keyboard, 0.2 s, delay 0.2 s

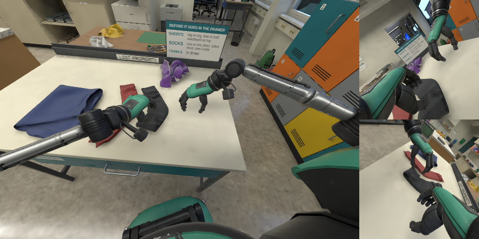R 77 376 354, 1 100 -1, -98 1 19, 54, tips 15 12 125, 21 81 125, 4 81 125, -13 82 122, -27 83 110. L -99 374 321, 17 90 39, -34 43 -83, 42, tips 15 -18 124, 21 -75 125, 4 -75 126, -12 -76 122, -27 -78 110. Base. Head -17 41. Camera 1227, 5 79 62, 100 -6 0

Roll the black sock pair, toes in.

R> x1 L> s1
